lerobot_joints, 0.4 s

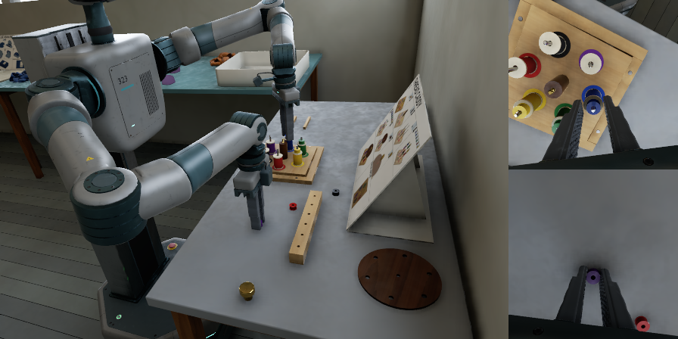R joints 79 40 -87 116 -99 90 -104, 531 -174 14, 0 0 -100, 0 100 0, 19. L joints 106 44 -111 121 -86 76 -71, 514 213 79, 0 0 -100, -57 82 0, 32. Torso joints 626. Base. Camera 810 -837 583, -33 80 -50, 94 33 -10
{"right_j1.pos": 79.3, "right_j2.pos": 40.2, "right_j3.pos": -86.8, "right_j4.pos": 116.0, "right_j5.pos": -99.1, "right_j6.pos": 90.3, "right_j7.pos": -104.3, "right_grip.pos": 15, "left_j1.pos": 105.8, "left_j2.pos": 44.4, "left_j3.pos": -110.9, "left_j4.pos": 121.2, "left_j5.pos": -85.7, "left_j6.pos": 76.0, "left_j7.pos": -71.3, "left_grip.pos": 25, "t1.pos": 626.0, "forward.pos": 0.0, "left.pos": 0.0, "turn_left.pos": 0.0}

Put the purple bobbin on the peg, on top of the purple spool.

{"right_j1.pos": 82.6, "right_j2.pos": 38.6, "right_j3.pos": -84.9, "right_j4.pos": 116.9, "right_j5.pos": -95.1, "right_j6.pos": 93.1, "right_j7.pos": -102.1, "right_grip.pos": 11, "left_j1.pos": 109.4, "left_j2.pos": 45.2, "left_j3.pos": -108.5, "left_j4.pos": 120.5, "left_j5.pos": -80.8, "left_j6.pos": 79.5, "left_j7.pos": -73.7, "left_grip.pos": 25, "t1.pos": 626.0, "forward.pos": 0.1, "left.pos": 0.1, "turn_left.pos": 0.0}
